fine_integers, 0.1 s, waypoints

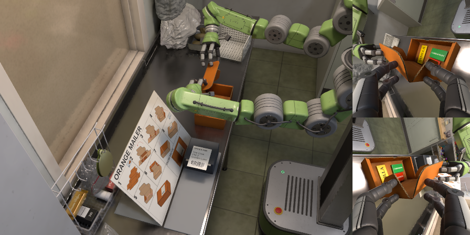R 593 -105 993, -16 80 -58, 23 60 76, 56, tips 19 -37 146, 18 35 146, -18 36 146, -18 -36 146. L 588 72 994, -13 -79 -59, -26 60 -75, 57, tips 18 37 147, 18 -36 147, -18 -35 147, -18 36 147. Base. Camera 350 1057 1998, 23 -62 -75, -96 -29 -5
59341,-10547,99270,-1938,-25865,-12848,5626,1867,-3685,14649,1842,3541,14609,-1842,3578,14640,-1842,-3649,14645,58842,7232,99417,2574,-26054,12787,5706,1844,3748,14678,1842,-3558,14680,-1842,-3543,14684,-1842,3603,14663,0,0,0

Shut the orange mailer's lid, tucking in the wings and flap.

59027,-9592,99077,-1777,-26354,-12108,5516,1866,-3537,14600,1842,3569,14613,-1842,3606,14644,-1842,-3580,14659,58655,7056,99203,2396,-26492,12118,5616,1837,3632,14630,1842,-3567,14692,-1842,-3576,14688,-1842,3644,14691,11,4,4
